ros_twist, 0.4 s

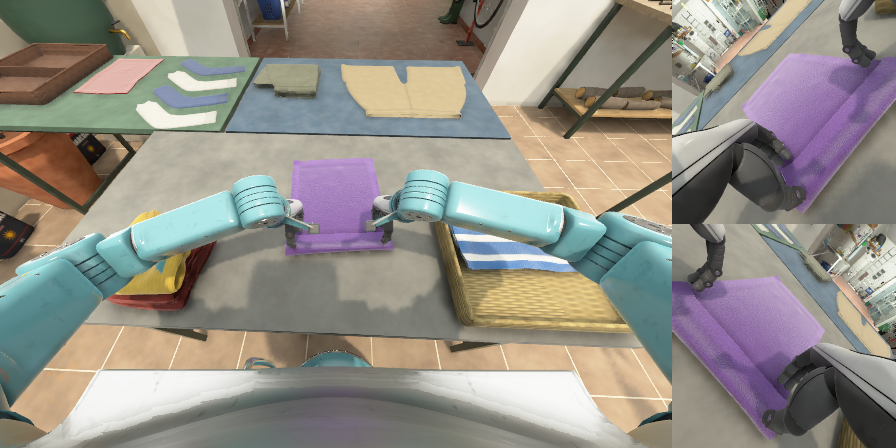R 451 -115 845, -17 -3 -99, 97 16 -17, 41, tips 15 19 124, 21 74 126, 4 75 125. L 437 103 846, -18 2 -98, -98 7 18, 41, tips 15 -19 124, 21 -74 125, 4 -75 125. Base. Head 0 56. Camera 147 0 1330, 56 0 -83, 0 -100 0

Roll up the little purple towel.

right_twist: {linear: {x: -0.040, y: 0.032, z: -0.021}, angular: {x: 0.07, y: -0.43, z: -0.06}}
right_gripper: {position: 0.041}
right_thumb: {thumb_x: 0.000, thumb_y: 0.000, thumb_z: 0.000}
right_index: {index_x: 0.000, index_y: 0.000, index_z: 0.000}
right_middle: {middle_x: 0.000, middle_y: 0.000, middle_z: 0.000}
left_twist: {linear: {x: -0.032, y: -0.037, z: -0.023}, angular: {x: -0.04, y: -0.44, z: 0.07}}
left_gripper: {position: 0.041}
left_thumb: {thumb_x: 0.000, thumb_y: 0.000, thumb_z: 0.000}
left_index: {index_x: 0.000, index_y: 0.000, index_z: 0.000}
left_middle: {middle_x: 0.000, middle_y: 0.000, middle_z: 0.000}
cmd_vel: {linear: {x: 0.000, y: 0.000}, angular: {z: 0.000}}
head: {pan: 0.00, tilt: 0.00}
